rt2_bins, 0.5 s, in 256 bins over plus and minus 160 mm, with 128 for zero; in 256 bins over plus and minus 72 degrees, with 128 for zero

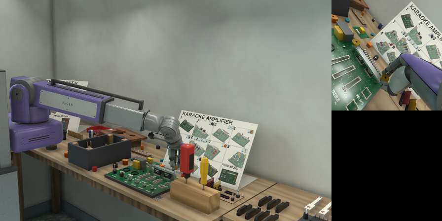R 443 -485 88, 0 0 -100, 93 36 0, 17, tips 14 30 122, 23 61 123, 6 63 123, -8 29 64, -17 31 57. Base. Camera -685 -1486 646, 71 67 -21, 69 -72 3

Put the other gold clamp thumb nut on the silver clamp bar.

0 128 128 122 128 128 128 248 128 128 128 128 128 128 128 128 128 128 128 128 128 128 128 128 128 128
